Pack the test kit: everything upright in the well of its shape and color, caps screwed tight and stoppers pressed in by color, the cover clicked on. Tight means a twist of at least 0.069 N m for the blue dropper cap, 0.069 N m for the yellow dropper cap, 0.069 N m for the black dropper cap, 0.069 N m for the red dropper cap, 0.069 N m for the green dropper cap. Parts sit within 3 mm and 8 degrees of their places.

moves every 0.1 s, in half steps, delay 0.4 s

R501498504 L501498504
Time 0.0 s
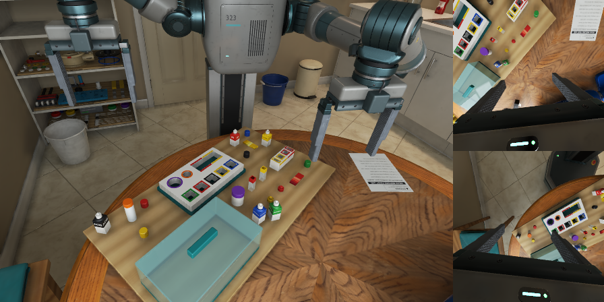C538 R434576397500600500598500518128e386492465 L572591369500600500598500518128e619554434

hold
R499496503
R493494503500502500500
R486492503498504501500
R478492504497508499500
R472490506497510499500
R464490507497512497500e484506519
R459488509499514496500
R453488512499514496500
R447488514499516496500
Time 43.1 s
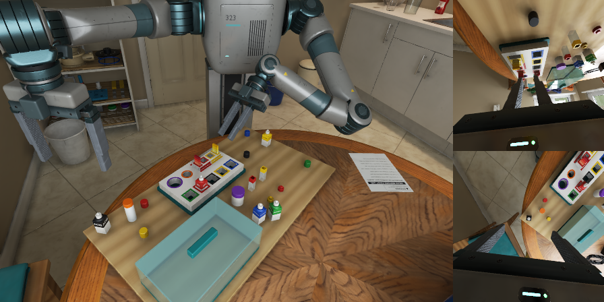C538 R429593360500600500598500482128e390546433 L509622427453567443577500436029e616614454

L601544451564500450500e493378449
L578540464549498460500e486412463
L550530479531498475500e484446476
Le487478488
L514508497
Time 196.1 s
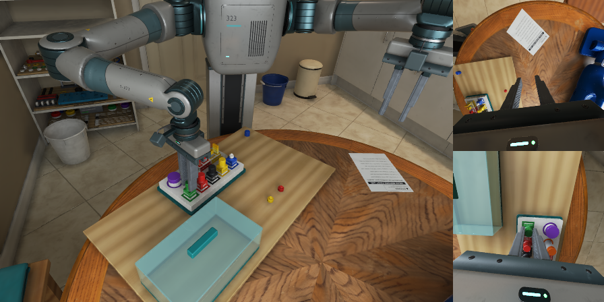C538 R483634385499600500426499567020e406558421 L612583401500600500577500436036e662535467

hold
R499498503500526500500
R499498503500554500500
R501498502500592500500e502504499
R501498502498620501500
R501498502498638501500
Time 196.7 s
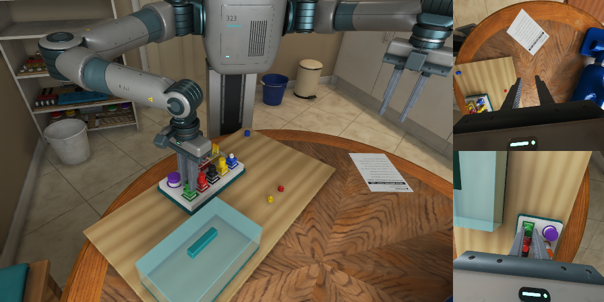C538 R483634385499600500421500561020e406558421 L612583401500600500577500436036e662535467

R499498503500646500500e504508499
R499498503500650500500
R498498501500652500500
R498498501501652502500e502508499
R498498501501652502500
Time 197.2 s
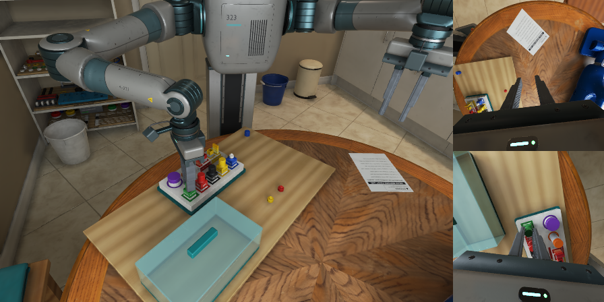C538 R483634385500600500466500594020e406558421 L612583401500600500577500436036e662535467

R499498503501652502500e502506499
R499500503498652501500
R499500503498652501500e502504499
R498500501500652500500
R498498501501652502500
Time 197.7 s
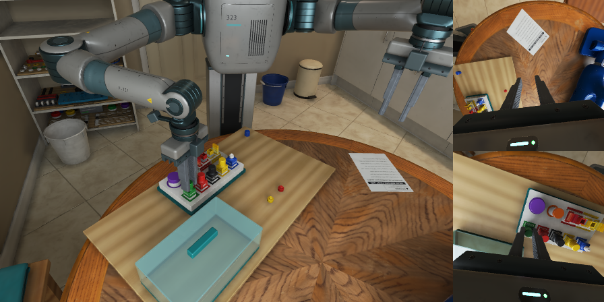C538 R483634385500600501559499580020e406560421 L612583401500600500577500436036e662535467

R496498501501652502500
R497498503501650502500e504508499
R497498503501650502500
R497498503500650500500 L499498503
R499498503501648502500
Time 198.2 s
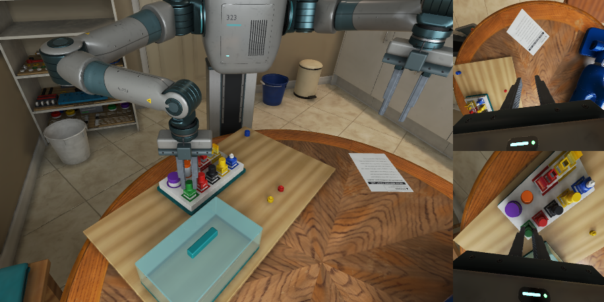C538 R483634385501600501600499494020e406561422 L612583401500600500577500436036e662535467

R499500503501634502500e502508499
R499500503501614502500
R499500503500578500500
hold
hold
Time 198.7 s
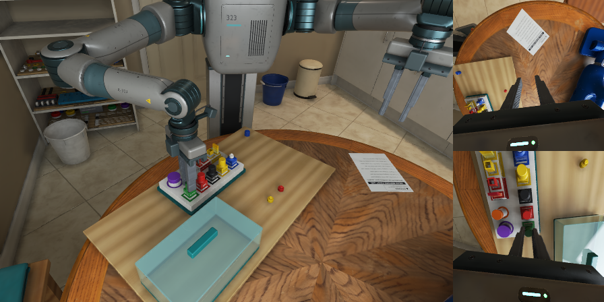C538 R483634385501600500550499414020e405563422 L612583401500600500577500436036e662535467

hold
hold
hold
R499498503500502500515
R499498503500502500511
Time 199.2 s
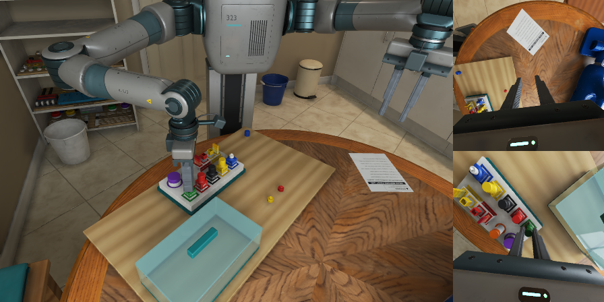C538 R483634385501600500502500400020e405564422 L612583401500600500577500436036e662535467

hold
R501498502
R501494502500500500504
R501478502
R501456504500498500500
